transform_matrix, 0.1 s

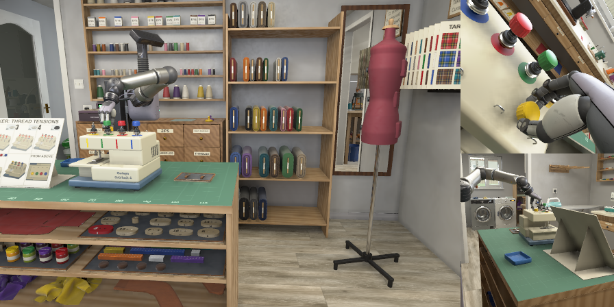R 109 -622 226, 0 -1 -100, -8 -100 1, 20, tips 13 22 104, 20 54 105, 6 55 105, -9 36 47. Base. Camera 722 -1871 388, -7 98 -21, 100 8 0
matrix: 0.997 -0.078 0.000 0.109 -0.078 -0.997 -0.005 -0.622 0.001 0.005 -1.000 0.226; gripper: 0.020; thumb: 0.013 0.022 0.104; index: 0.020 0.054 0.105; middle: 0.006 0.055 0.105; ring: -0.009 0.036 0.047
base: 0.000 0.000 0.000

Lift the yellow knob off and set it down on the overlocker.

matrix: 0.997 -0.076 0.001 0.109 -0.076 -0.997 -0.005 -0.622 0.001 0.004 -1.000 0.220; gripper: 0.019; thumb: 0.013 0.021 0.104; index: 0.020 0.055 0.105; middle: 0.006 0.055 0.104; ring: -0.009 0.036 0.046
